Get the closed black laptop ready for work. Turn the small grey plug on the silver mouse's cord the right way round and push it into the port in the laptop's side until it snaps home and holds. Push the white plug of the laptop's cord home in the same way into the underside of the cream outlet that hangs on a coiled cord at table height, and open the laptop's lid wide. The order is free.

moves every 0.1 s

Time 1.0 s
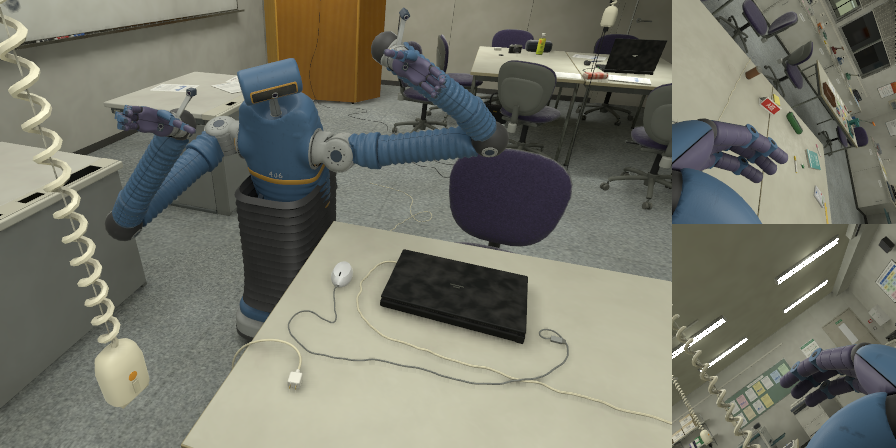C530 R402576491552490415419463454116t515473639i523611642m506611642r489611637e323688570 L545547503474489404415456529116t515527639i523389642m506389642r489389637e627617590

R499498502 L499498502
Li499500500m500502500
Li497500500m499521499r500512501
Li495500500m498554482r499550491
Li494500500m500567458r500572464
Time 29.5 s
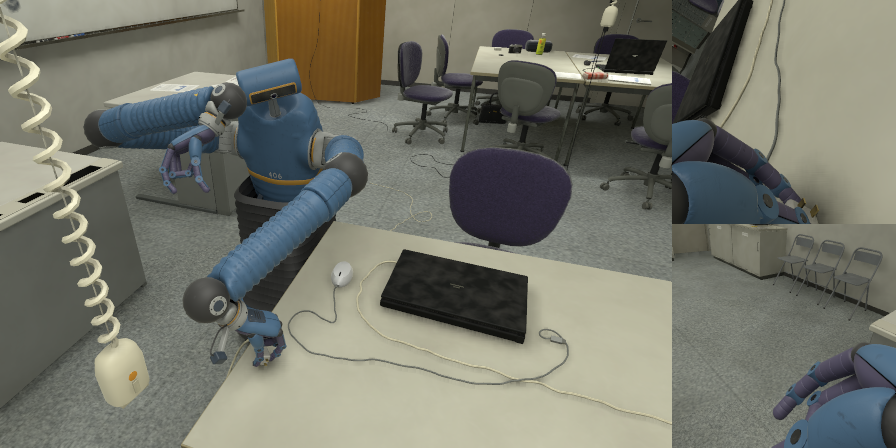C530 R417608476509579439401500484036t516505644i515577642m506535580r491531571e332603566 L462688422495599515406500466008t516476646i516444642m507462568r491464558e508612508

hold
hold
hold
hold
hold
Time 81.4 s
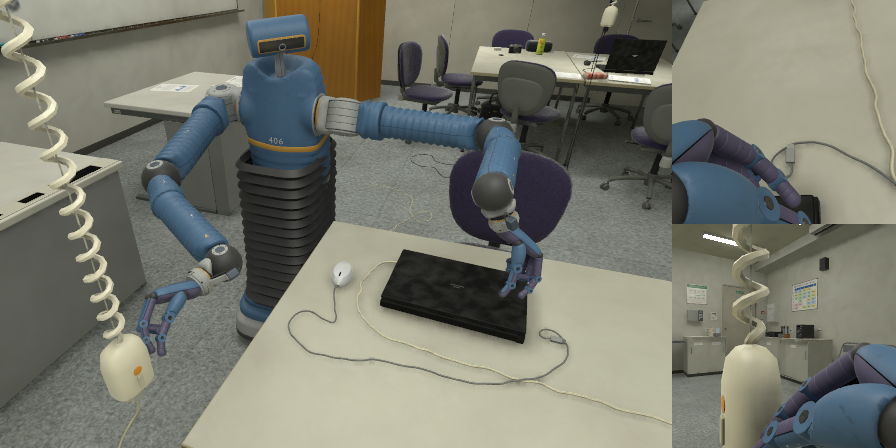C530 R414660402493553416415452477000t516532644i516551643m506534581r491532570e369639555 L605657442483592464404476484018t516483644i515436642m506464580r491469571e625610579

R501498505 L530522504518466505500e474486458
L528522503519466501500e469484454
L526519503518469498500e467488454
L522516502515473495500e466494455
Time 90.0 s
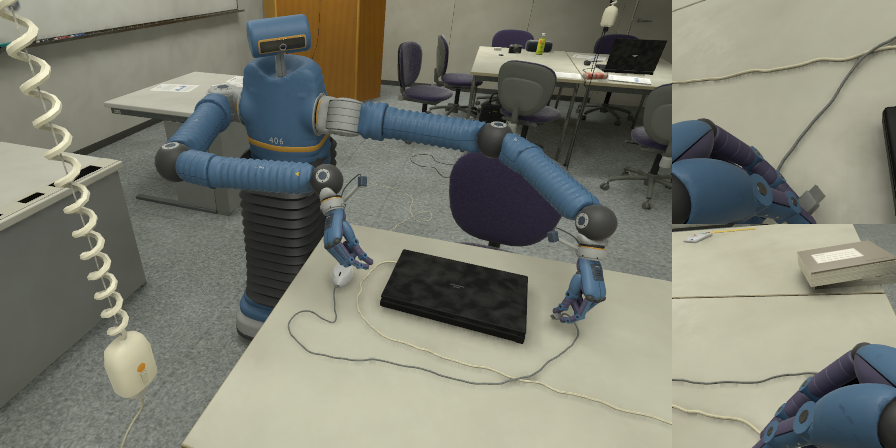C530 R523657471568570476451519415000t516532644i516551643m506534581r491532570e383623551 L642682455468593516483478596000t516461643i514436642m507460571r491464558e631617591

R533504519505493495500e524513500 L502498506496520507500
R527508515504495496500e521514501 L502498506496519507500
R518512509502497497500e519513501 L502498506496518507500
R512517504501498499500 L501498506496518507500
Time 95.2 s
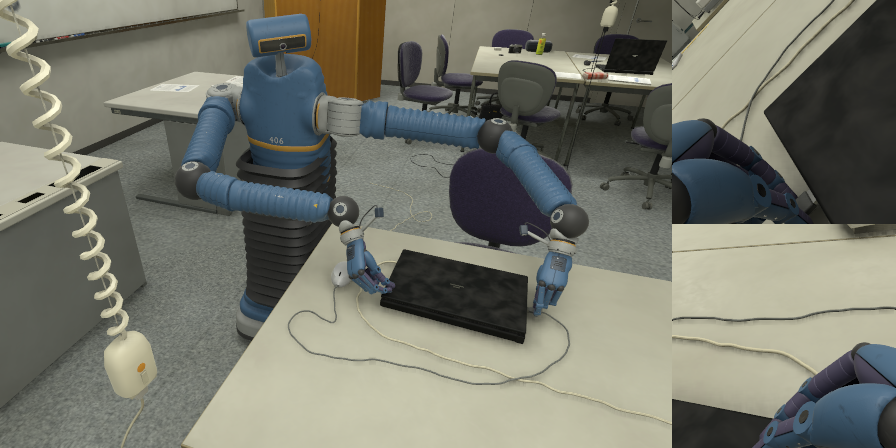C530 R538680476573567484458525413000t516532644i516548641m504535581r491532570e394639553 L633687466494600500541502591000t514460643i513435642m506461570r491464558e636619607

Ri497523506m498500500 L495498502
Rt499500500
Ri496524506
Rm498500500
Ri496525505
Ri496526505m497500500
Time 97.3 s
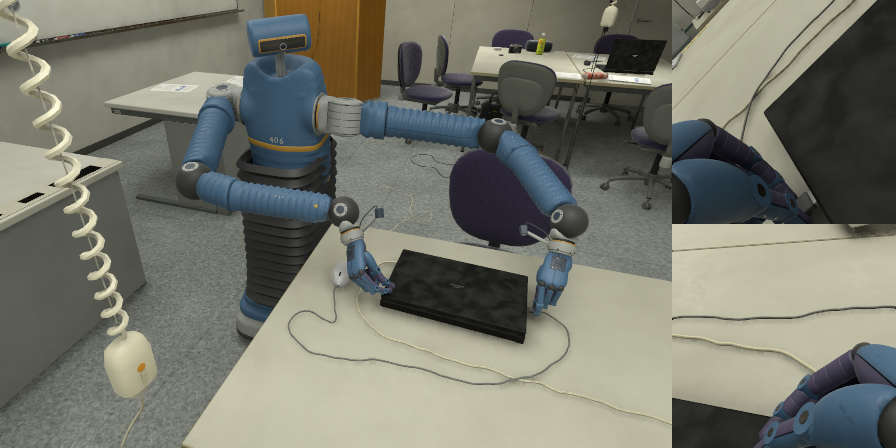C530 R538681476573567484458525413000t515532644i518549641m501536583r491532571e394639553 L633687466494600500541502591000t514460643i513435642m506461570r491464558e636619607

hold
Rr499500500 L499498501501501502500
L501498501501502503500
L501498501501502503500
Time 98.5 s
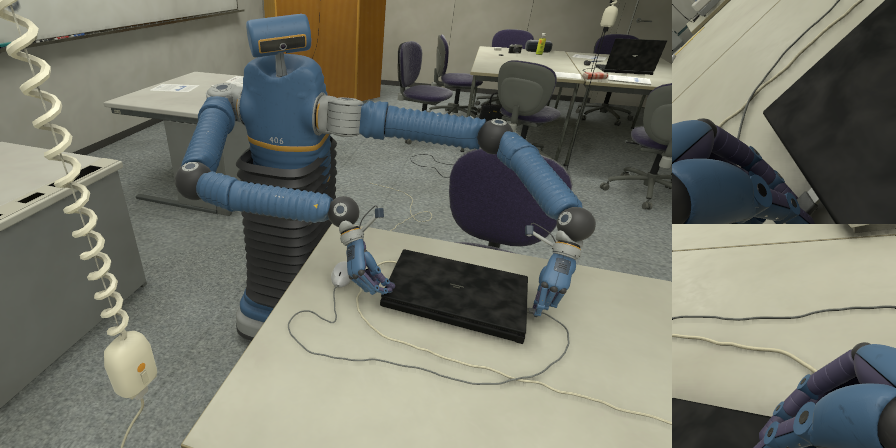C530 R538681476573567484458525413000t515532644i518549641m501536583r491532571e394639553 L633688465489599503543502590000t515461644i513436642m506461569r491464558e636619604

L496499500
L496498501
L495498503499499499500
L495497504499499498500e499505502
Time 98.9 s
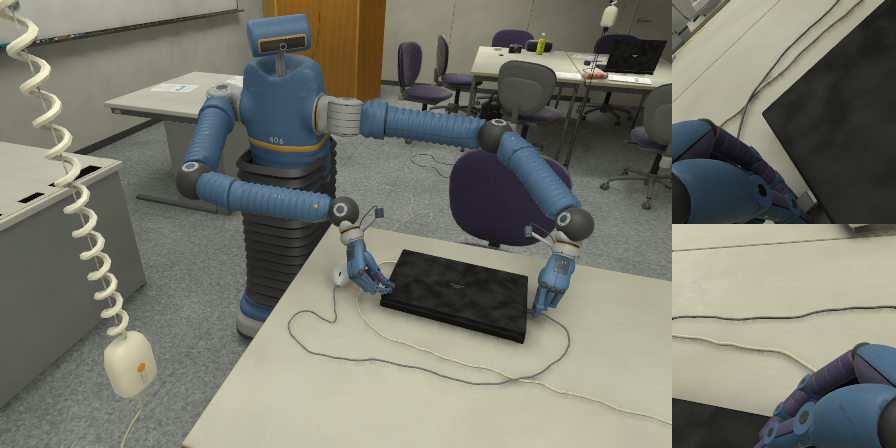C530 R538681476573567484458525413000t515532644i518549641m501536583r491532571e394639553 L633688465490599502543502590000t514461644i513436642m506462569r491464558e636619604

L495496504499499497500
hold
hold
hold
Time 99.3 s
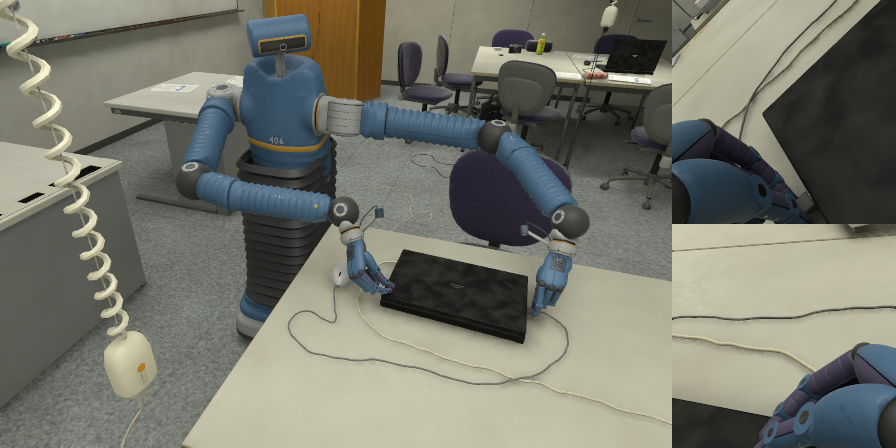C530 R538681476573567484458525413000t515532644i518549640m501536583r491532571e394640553 L633687466492600501542502591000t515460644i513436642m506462569r491464558e636620606

L495498502
L494499503500500499500
L493499503
L492499503500500499500
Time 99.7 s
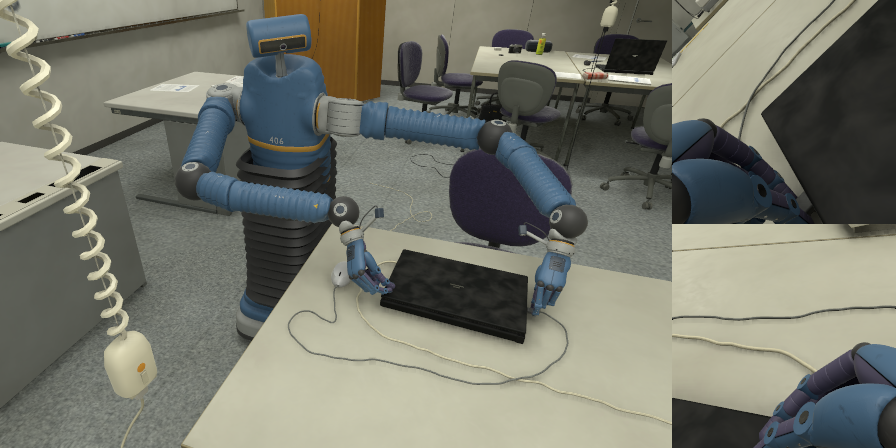C530 R538681476573567484458525413000t515532644i518549640m501536583r491532571e394640553 L632687466493600501541502591000t514460644i513436642m506462569r491464558e636620607

L491499504
L492499504500501500500
L492499504
L492499504
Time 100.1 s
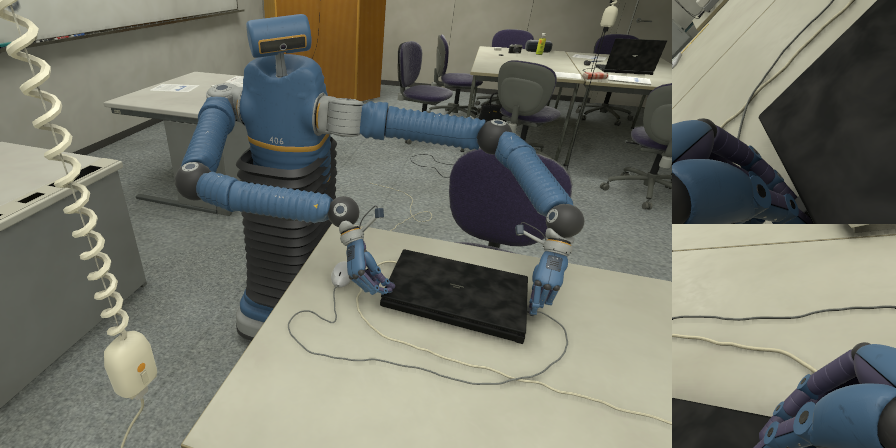C530 R538681476573567484458525413000t515532644i518549640m501536583r491532571e394640553 L631687466494600500541502591000t513460644i513435642m506461569r491464558e637620608

L492500504t507454485i513562464m501501498
L491500504
hold
hold
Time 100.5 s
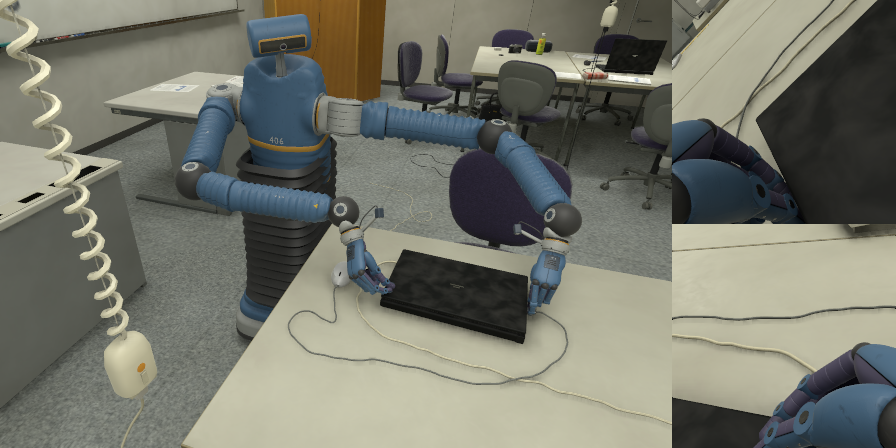C530 R538681476573567484458525413000t515532644i518549641m501536583r491532571e394640553 L630687467494600500541502591000t512458644i512434642m506461569r491464558e637620609

hold
L497500501
L499499500
L501499500
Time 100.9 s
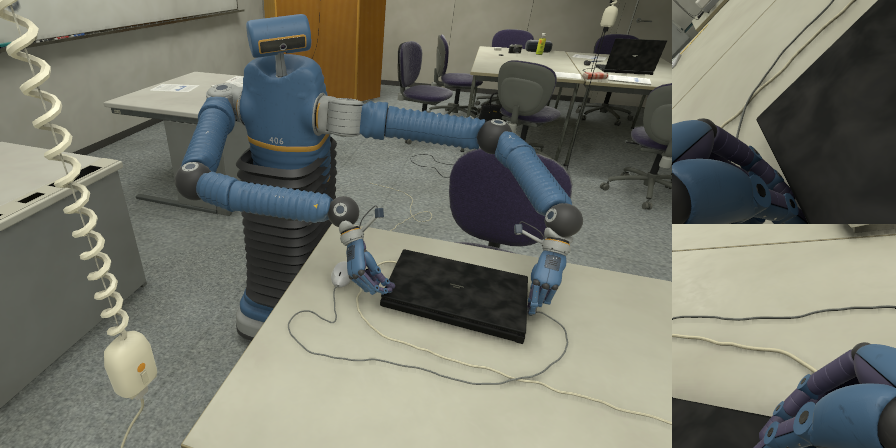C530 R538681476573567484458525413000t515532644i518549641m501536583r491532571e394640553 L630687467494600500541502591000t513458644i512434642m506461569r491464558e637620608

L502499499
hold
L500498500
L500498500
Ri493526506
Lt504455485m501501498
hold
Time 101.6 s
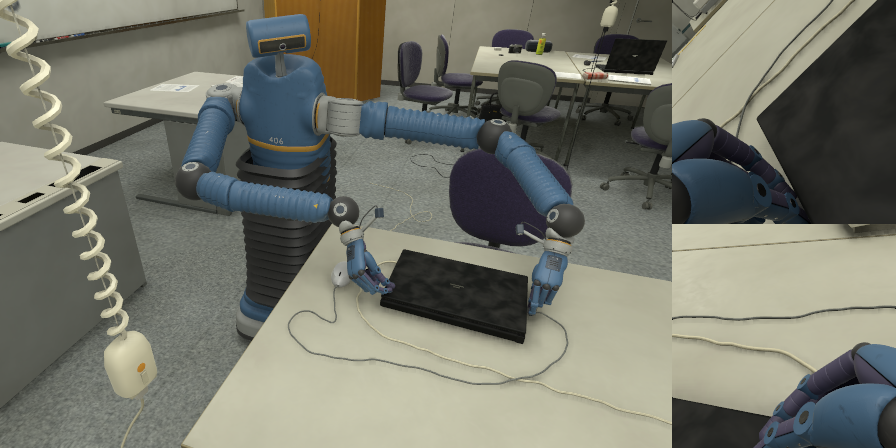C530 R538681476573567484458525413000t515532644i518549641m501536583r491532571e394640553 L631687467494600501542502591000t514459644i513434643m506462569r491464558e636620607

hold
L499498500
L498498501
L497498501
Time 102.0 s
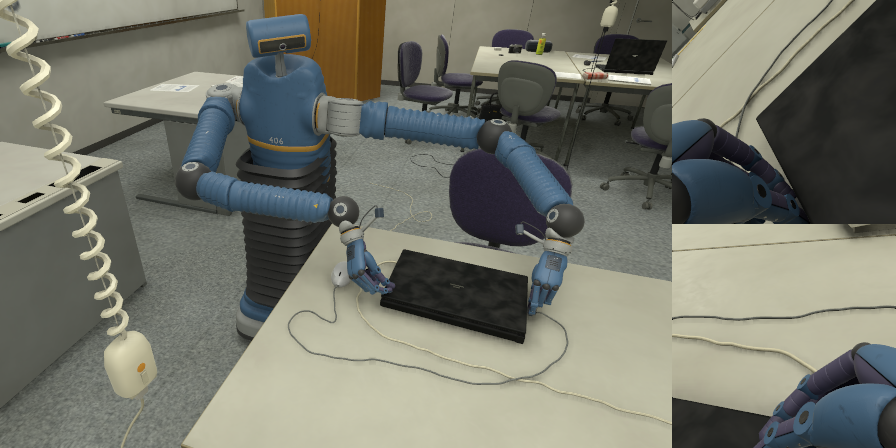C530 R538681476573567484458525413000t515532644i518549641m501536583r491532571e394640553 L631687467494600501542502591000t514458644i513433643m506462568r491464558e636620608

L496498502
L496498502
L496498501t504467490i510552476
L497498500t501489498i503519495m500500499
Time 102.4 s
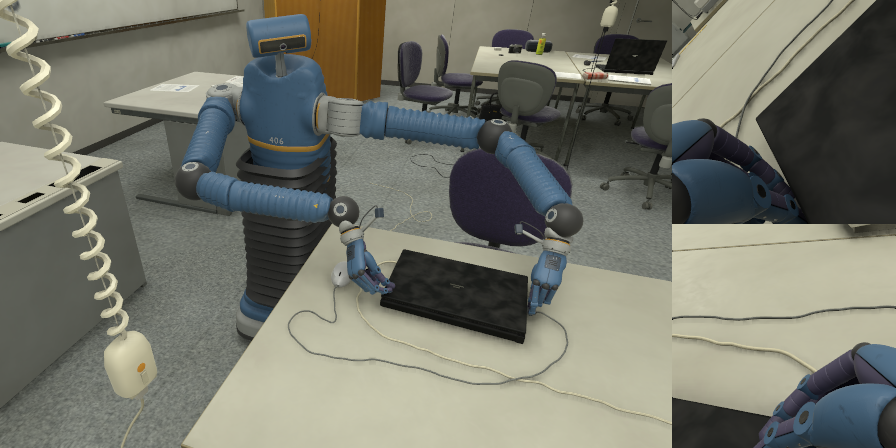C530 R538681476573567484458525413000t515532644i518549641m501536583r491532571e394640553 L630687467494600501541502591000t513458644i512433643m506462568r491464558e637620608

L498498500t501500500i501500500m500500499
L499499501t500499500i500498499m500500499
Lt500498500i500497499m501500500
Lt499499501
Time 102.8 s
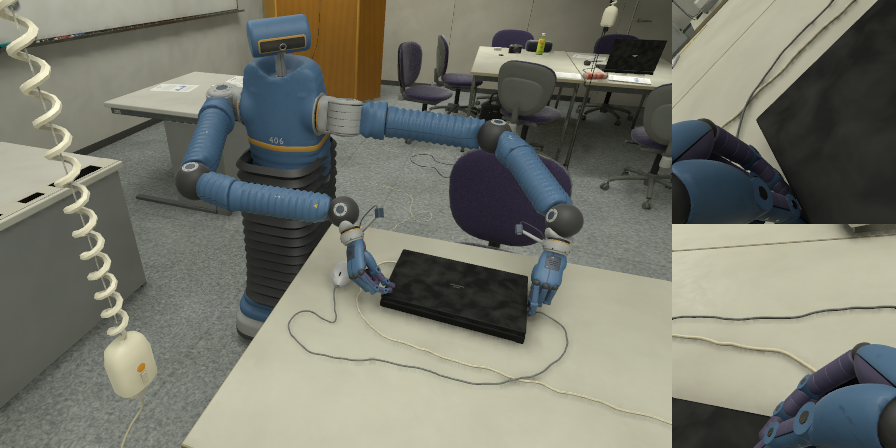C530 R538681476573567484458525413000t515532644i518549641m501536583r491532571e394640553 L630687467494600501541502591000t514461644i512432643m506462569r491464558e637620608

Lt499501501i500497500
L500496501t499510501i501495500m500500502r500502503
L500492501t499515500i502498500m500499504r500502506
L502483500t499524499i502497500m500502509r500503508
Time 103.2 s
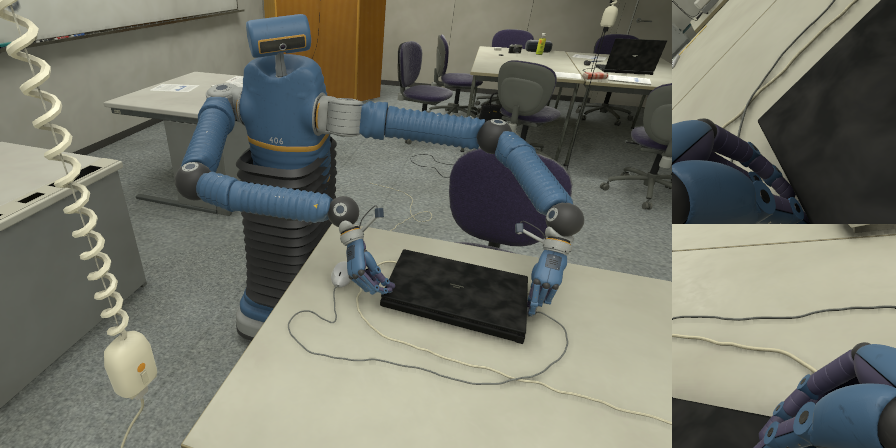C530 R538681476573567484458525413000t515532644i518549641m501536583r491532571e394640553 L630686467494600501542502591003t516464645i513428643m506464570r491466560e637620608

L503476500i501497499m500501508r500501507
L503471502500498501500t500510499i501498500m500500504r500501506
L503471505500496503500i501500500m500500504r500501504
L502478511501492507500i500502500
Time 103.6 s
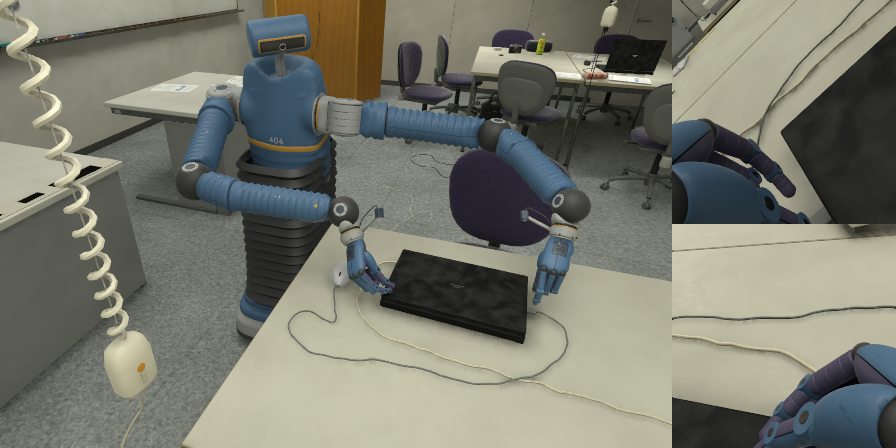C530 R538681476573567484458525413000t515532644i518549641m501536583r491532571e394640553 L632675467492600501539503592024t516484644i515426642m506465577r491468570e637620609

L501487516502489510500t499501499i500503500
L501493520502487511500i500503500
L501495520502486511500t498501500i500503500m501501502e503507519
L501495520502486512500i500503500e503507521
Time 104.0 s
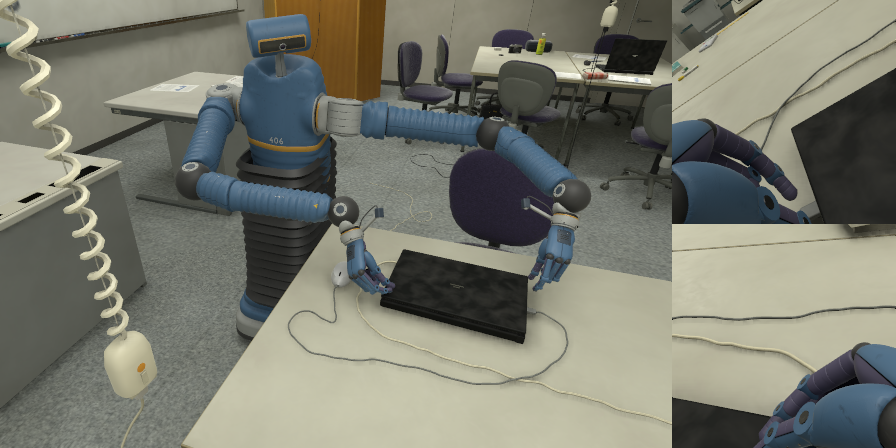C530 R538681476573567484458525413000t515532644i518549641m501536583r491532571e394640553 L632672475476597501520504598021t516483644i515429642m506465579r491469570e639621619

L501495520502486512500e503506520
L501495521502486512500i500502500e502505522
L501496522502486511500i500502500e502506523
L499495521502486511500
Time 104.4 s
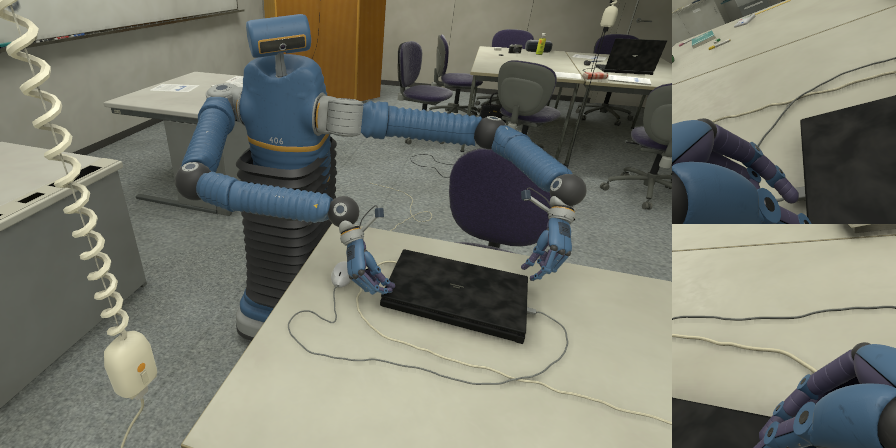C530 R538680476573567484458525413000t515532644i518550641m501536583r491532571e394639553 L632670483460592497498503600021t516485644i515432642m506466579r491469570e640624630

L497498521502486510500
L492498520501485506500
L486501520502483502500
L481502520502483500500
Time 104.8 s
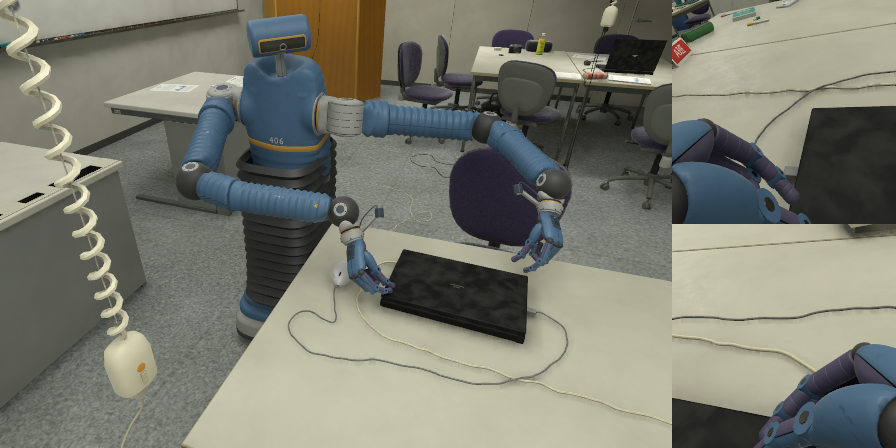C530 R538680476573567484458525413000t515532644i518550641m501536583r491532571e394640553 L628670491453588489475499597021t516485645i515433642m506466579r491469570e641623643

L478502519502483499500e499488525
Re507502501 L478503519501482498500e499487521
L478504519502482498500e499486519
L478501519502482498500e499490514
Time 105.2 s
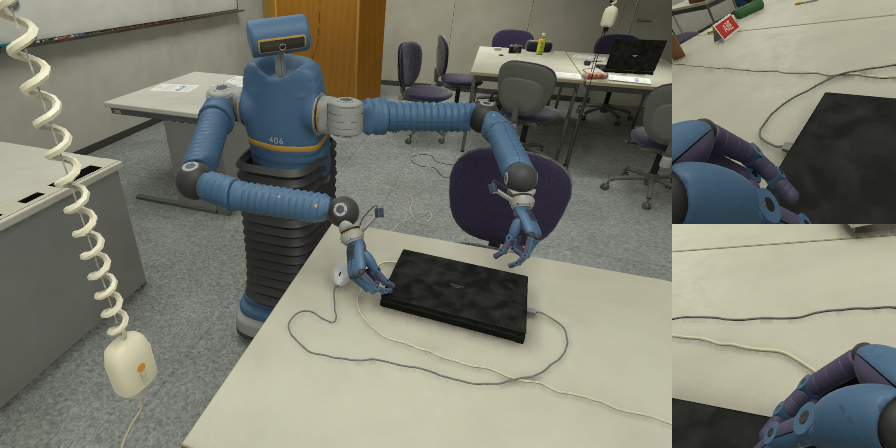C530 R538680476573567484459525412000t515532644i518550641m501536583r491532571e394639553 L621672498459589480453498588021t516485645i515433642m506466579r491469570e640616654

L478503519502482498500e499495512
L478503518501482498500
L478503518501482498500
L478504518502482498500
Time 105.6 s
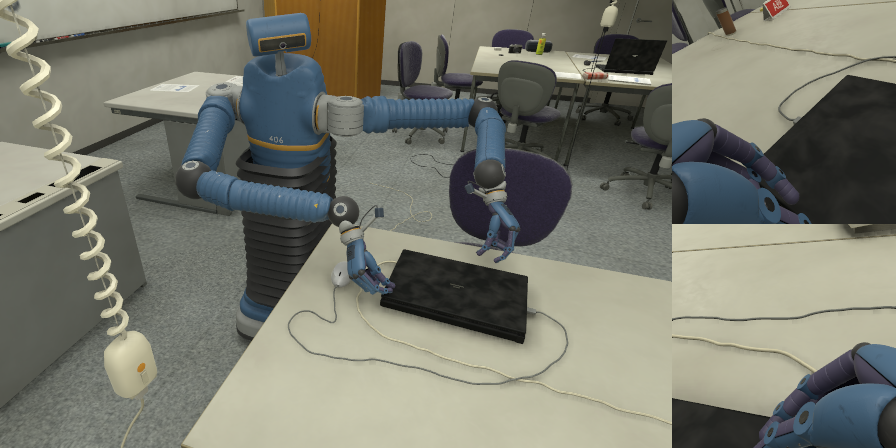C530 R538680476573567484458525412000t515532644i518550641m501536583r491532571e395639553 L611674507469591471429499570021t516485644i515433642m506466579r491469570e640615659

L478503518502482499500
L478503518502482499500
L477503518502482498500e502504492
L477504517500484499500e501506491
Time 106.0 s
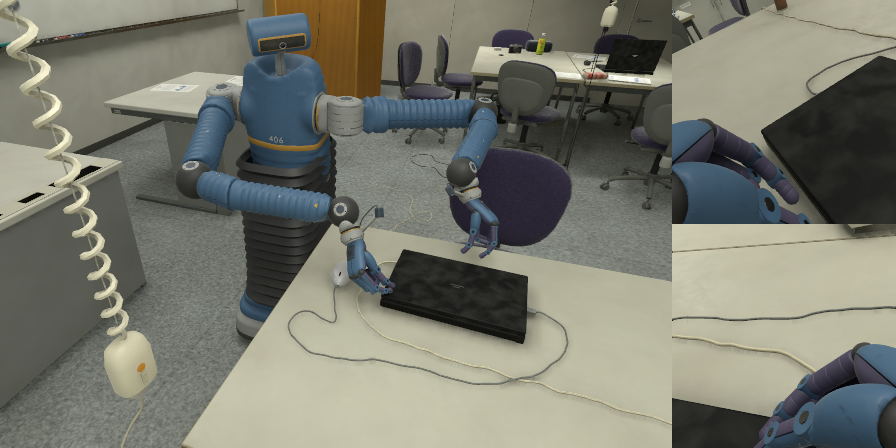C530 R538680476573567484458525412000t515532644i518550641m501536583r491532571e395639553 L602676514480592466412499548021t516485644i515433642m506466579r491469570e640616658

L477506517497487501500e500505496
L476509517491493503500e498506509
L476511516487498505500e496512520
L480510513488500505500
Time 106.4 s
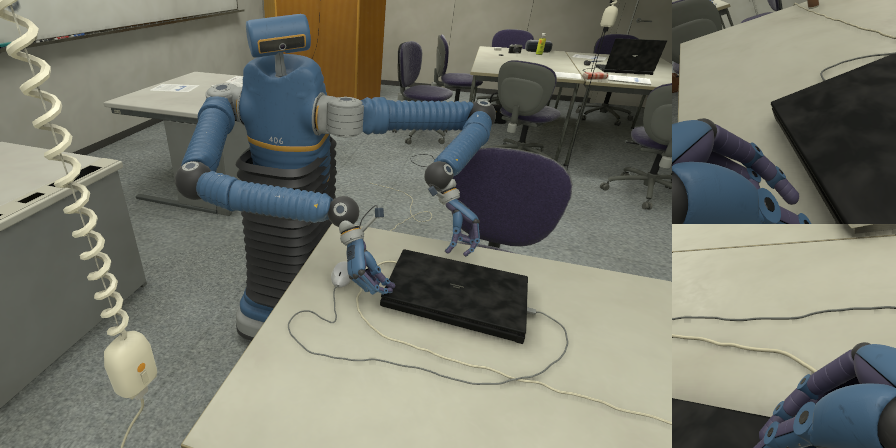C530 R538680476573567484458525412000t515532644i518550642m501536583r491532571e395639553 L593680520481586453407500537021t516485644i515433642m506466579r491469570e639620662

L485507509491500504500
L491503505495500503500
L497500502498500501500
hold
